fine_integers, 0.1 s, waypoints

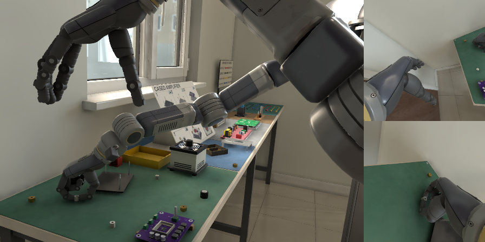R 680 -18 -3, 9 1 -100, 99 14 9, 1, tips 18 34 106, 19 56 108, 7 44 67, -10 40 59, -21 40 54. L 528 303 327, 0 0 -100, -100 0 0, 96, tips 15 12 123, 21 -106 124, 4 -106 125, -13 -107 122, -28 -104 102. Base. Camera 402 720 386, 1 -98 -21, -100 -2 5
67996,-1840,-266,20223,23190,1048,61,1796,3430,10598,1895,5594,10782,653,4388,6667,-963,4008,5909,-2110,4017,5384,52834,30271,32676,22202,-22195,-11,9600,1509,1202,12308,2107,-10567,12423,400,-10620,12530,-1251,-10690,12154,-2811,-10438,10221,0,0,0

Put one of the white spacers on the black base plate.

68016,-1933,676,20103,23163,946,0,1829,3840,10361,1987,5030,10503,651,4384,6561,-971,4061,5781,-2087,4011,5320,52870,30222,32668,22215,-22208,-13,9600,1509,1202,12308,2107,-10567,12423,400,-10620,12530,-1251,-10690,12154,-2811,-10438,10222,-24,-2,-2
